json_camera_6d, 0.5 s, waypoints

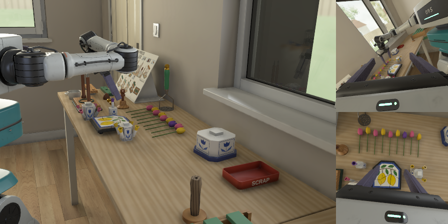R -230 -78 1472, 36 84 40, 33 28 -90, 90. L -665 -243 1458, 91 20 -35, -40 62 -67, 128. Base. Camera 521, 2 -96 -30
{"right": {"position": [-0.230, -0.078, 1.472], "rotation": [0.870, -0.461, 0.175, 0.331, 0.284, -0.900], "gripper": 0.090}, "left": {"position": [-0.665, -0.243, 1.458], "rotation": [-0.087, -0.756, -0.649, -0.397, 0.624, -0.673], "gripper": 0.128}, "base": [0.000, 0.000, 0.000]}

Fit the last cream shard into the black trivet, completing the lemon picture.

{"done": true}
